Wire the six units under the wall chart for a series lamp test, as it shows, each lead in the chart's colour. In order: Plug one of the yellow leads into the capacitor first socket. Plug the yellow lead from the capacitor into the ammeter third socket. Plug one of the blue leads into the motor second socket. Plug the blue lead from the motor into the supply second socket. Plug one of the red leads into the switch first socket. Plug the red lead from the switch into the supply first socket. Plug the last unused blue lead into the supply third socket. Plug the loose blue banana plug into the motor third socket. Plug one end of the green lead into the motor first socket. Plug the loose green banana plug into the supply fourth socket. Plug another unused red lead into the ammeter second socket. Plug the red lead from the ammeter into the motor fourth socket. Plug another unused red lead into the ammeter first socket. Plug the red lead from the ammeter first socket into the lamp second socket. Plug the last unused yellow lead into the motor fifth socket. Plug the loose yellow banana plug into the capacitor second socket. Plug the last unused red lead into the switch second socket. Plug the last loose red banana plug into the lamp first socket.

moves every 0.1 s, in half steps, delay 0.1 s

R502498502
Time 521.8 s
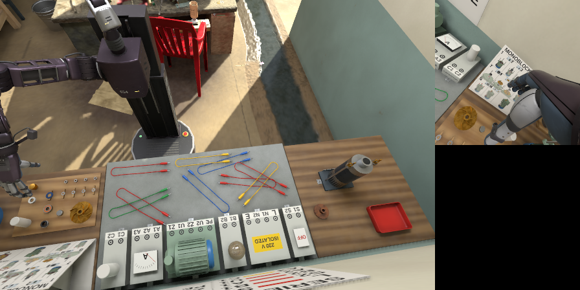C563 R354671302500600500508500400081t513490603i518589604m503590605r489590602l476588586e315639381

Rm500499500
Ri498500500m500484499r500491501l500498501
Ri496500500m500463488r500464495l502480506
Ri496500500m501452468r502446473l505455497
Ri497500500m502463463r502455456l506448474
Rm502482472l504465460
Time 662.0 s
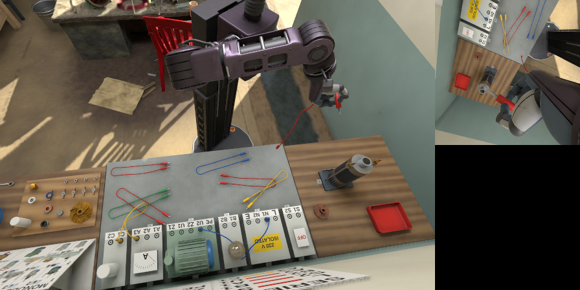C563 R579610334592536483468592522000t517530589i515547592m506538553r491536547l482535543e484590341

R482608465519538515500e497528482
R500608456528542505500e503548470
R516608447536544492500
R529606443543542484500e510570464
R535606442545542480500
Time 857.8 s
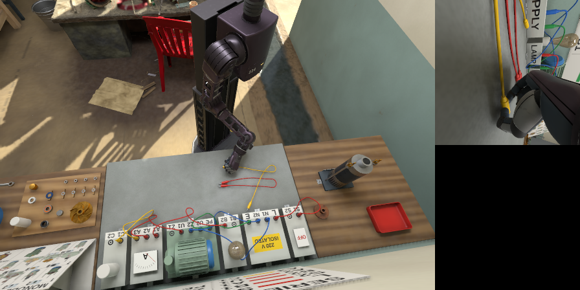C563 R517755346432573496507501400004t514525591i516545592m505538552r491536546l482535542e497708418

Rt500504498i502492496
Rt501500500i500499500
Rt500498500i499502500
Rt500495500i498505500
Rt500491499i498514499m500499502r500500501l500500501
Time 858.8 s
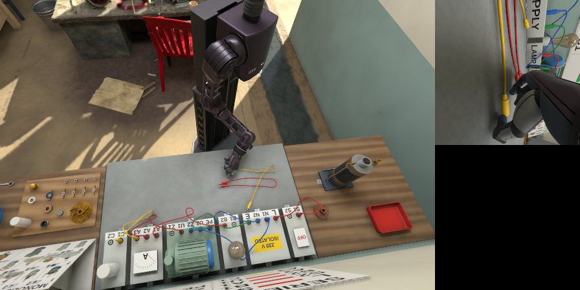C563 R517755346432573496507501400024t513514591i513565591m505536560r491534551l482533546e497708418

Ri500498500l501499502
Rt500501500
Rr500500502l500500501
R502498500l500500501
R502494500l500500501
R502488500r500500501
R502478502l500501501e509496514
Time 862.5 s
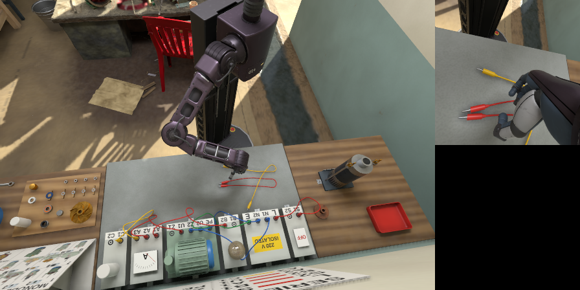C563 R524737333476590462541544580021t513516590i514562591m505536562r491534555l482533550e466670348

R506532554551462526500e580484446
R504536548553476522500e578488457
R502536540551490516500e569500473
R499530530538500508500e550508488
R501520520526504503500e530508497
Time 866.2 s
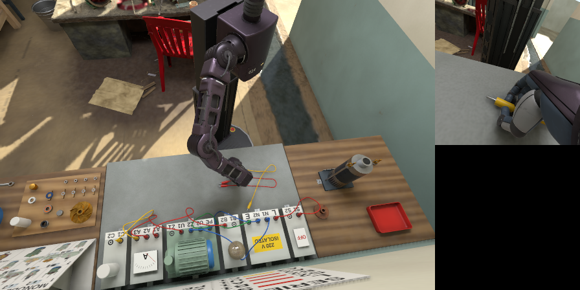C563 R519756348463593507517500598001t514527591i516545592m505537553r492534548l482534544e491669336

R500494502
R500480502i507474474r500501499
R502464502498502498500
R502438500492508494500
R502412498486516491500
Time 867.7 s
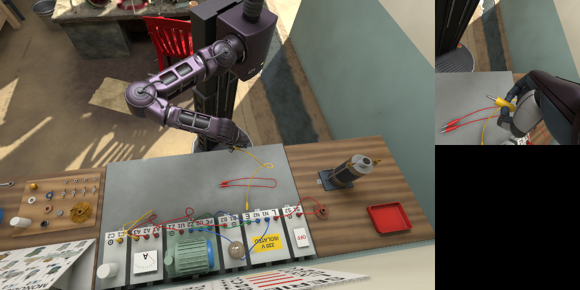C563 R523683341500596471571520567001t514527590i516545592m505537553r492536547l482535543e446628353

R511366477490510496500
R511374479492508498500
R509404486494506500500
R508440490496504500500
R506460494498504500500e510496492
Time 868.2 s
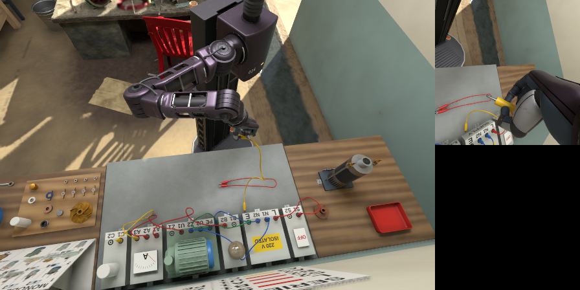C563 R525656336500593464576524561001t514527590i516545592m505537553r492536547l482535543e448628350

R506464494498504500500
R506464496498502500500
R506464496498502500500e500462506
R506464496496502500500e498458508
R506454494494504498500e500454510
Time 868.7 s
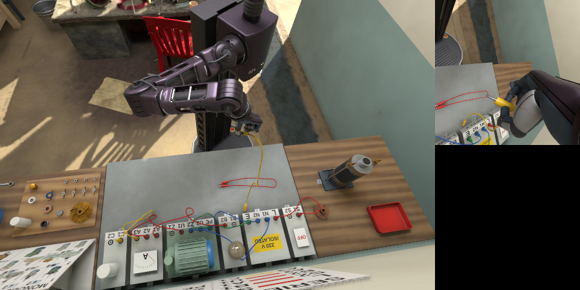C563 R525647334499593462577525558001t514527590i516545592m505537553r492536547l482535543e450621349

R508434492492506498500e501424522
R510416490490508500500e504388540
R512400489488510503500t503522485i507474473r500501499e515362559
R511384487482514507500e532348581
R509378488480514511500e548360584
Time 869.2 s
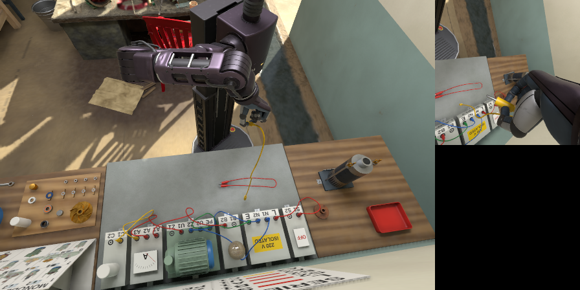C563 R526624331493588454581532549001t514527591i516545592m505537553r492536547l482535543e453592362

R510382490479512515500e553392568
R508404492483508515500e546432542
R506432494486506511500
R502460496492504506500
R500484498
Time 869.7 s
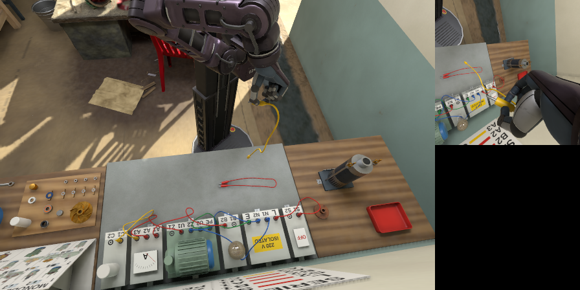C563 R528602329481580443580546538001t514527591i516545592m505537553r492536547l482535543e464574373

hold
hold
R504500502
hold
hold
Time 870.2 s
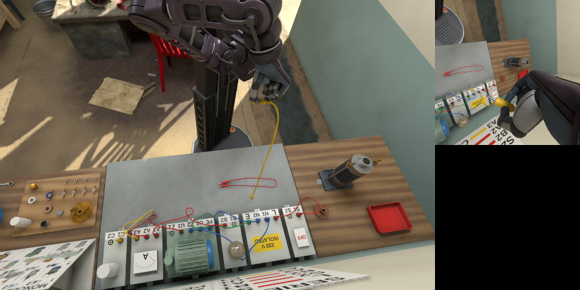C563 R527602328481580443580546538001t514527591i516545592m505537553r492536547l482535543e464573373

hold
hold
hold
hold
hold
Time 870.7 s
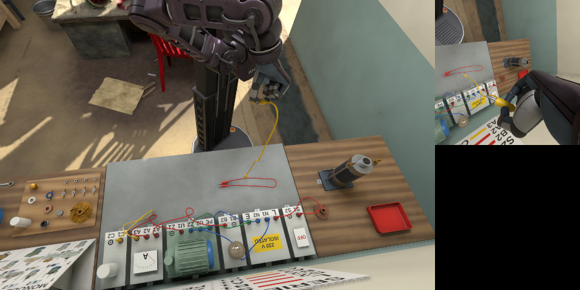C563 R527602328481580443580546538001t514527591i516545592m505537553r492536547l482535543e464573373

hold
hold
hold
hold
hold
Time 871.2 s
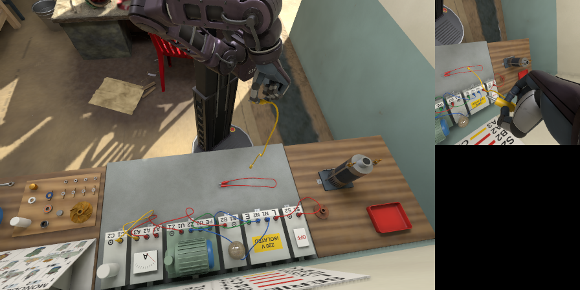C563 R527602328481580443580546538001t514527591i516545592m505537553r492536547l482535543e464573373

B499498500
B496493500
B490486500
B484478499
B479470499
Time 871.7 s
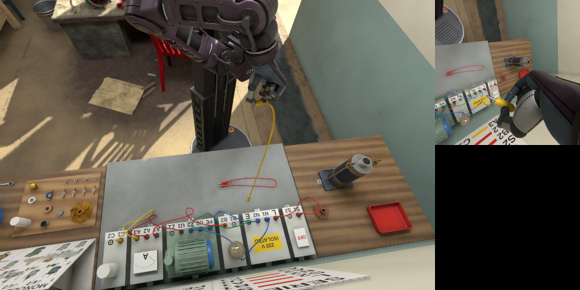C563 R522602327480580443580546538001t514527591i516545592m505537553r492536547l482535543e457574372

B475463499
B471457499
B468452499
B465448499
B463446499
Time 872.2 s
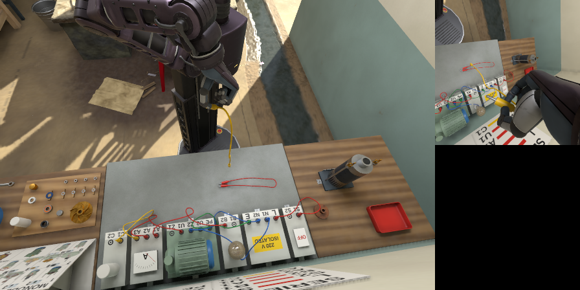C563 R492602323480580443580546537001t514527591i516545592m505537553r492536547l482535543e428574368

Rt502522486i507474472 B461444499
B461443499
B462444499
B463446499
B465449499
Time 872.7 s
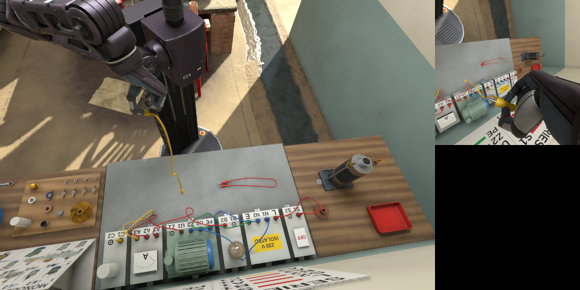C563 R458602318480580443581546537001t512527591i516545592m505537553r492536547l482535543e398573364

B467452499
B470457499
B475463499
B479469499
Rt511520488 B485477500
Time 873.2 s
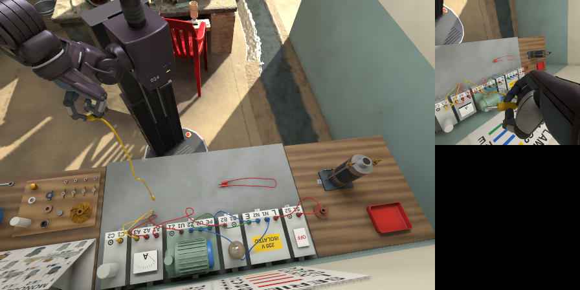C563 R427602314480580443581546537000t505529589i516543591m505537553r492536547l482535543e365573359

B490485500
B495493500
hold
Rt515520489i506478475
hold
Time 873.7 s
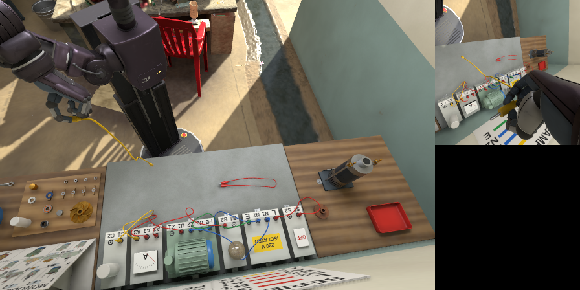C563 R423602314480580443581546537000t501530587i517538590m505537553r492536547l482535543e360573359

Rt516524485i505482481
Rt515518490i499502506
Rt513510495i496514519m500500501r500499501
Rt512513492i497504514
Rt510489507i495520519l500500501
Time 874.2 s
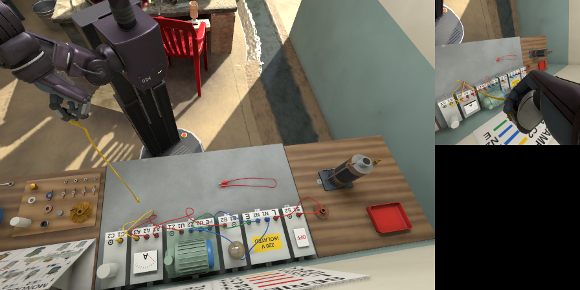C563 R423602313480580443581546537000t503542584i519522575m505537554r492536547l482535543e360573358

Ri496520517m500499504r500499504l501499503
Rt506488507m500499506r500499505l501498504
Rm500499506r500499505l501498505
Rt505498501i498508505m500500504r500499504
Rt505497501i498509506l500500502
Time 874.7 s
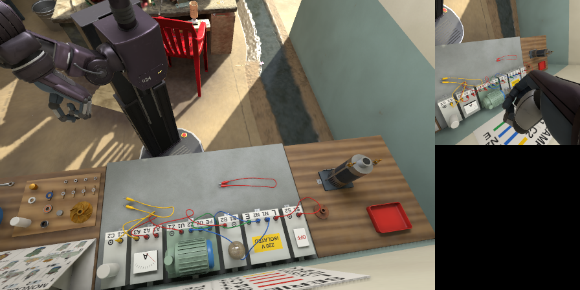C563 R423602313480580443581546537000t509536589i518533585m505536560r492534553l482533548e360573358

Rt505496501m500500502r500500502l500500501
Ri498509506l500500501
Rm500500501
Rt505498501i498508506
Rm500500499r500500499l500500499
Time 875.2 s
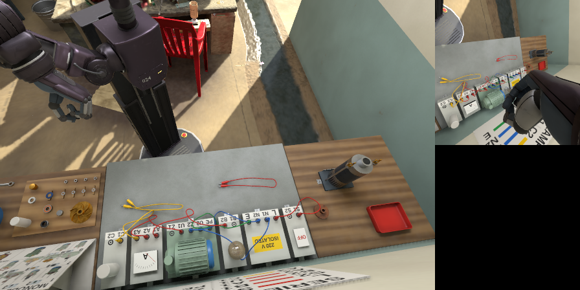C563 R423602313480580443581546537000t509536589i518533585m505536562r492534555l482533550e360573358

Rt505497501
Ri498509506
Rt505496501m500500501r500500501l500500501
hold
hold
hold
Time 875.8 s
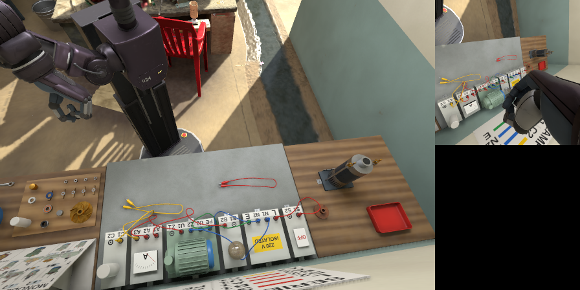C563 R423602313480580443581546537000t509536589i518533585m506536562r492534555l482533550e360573358

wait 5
R504514508500498498500
R509532516498496496500i499509506
R511558528498490492500
R514582535497484488500
R513600531499484484500e451558482
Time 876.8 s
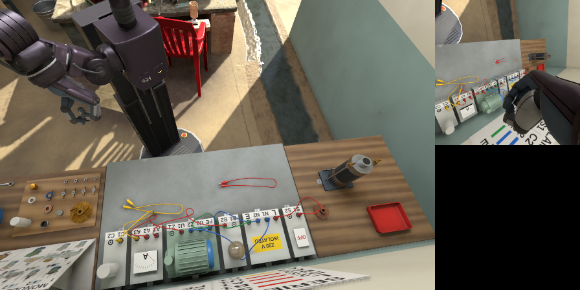C563 R425613318488580441580543541000t509536589i518533585m506536562r492534555l482533550e353580357

R509608520499488484500e453564478
R498608494499498482500i499510506e455572476
R487604469499510482500e457574480
R476600445501520482500e466562490
R471600433501526484500t505495502e476544495
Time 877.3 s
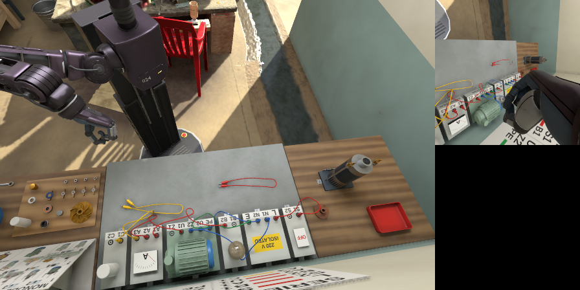C563 R423641314500580441587529539000t509536589i518534585m506536562r492534555l482533550e343596352

R467600427499528484500e486530497
R465600427495524486500e490524494
R465604427489516484500e495526488
R465604427483506485500
R463606428475498485500t505497501
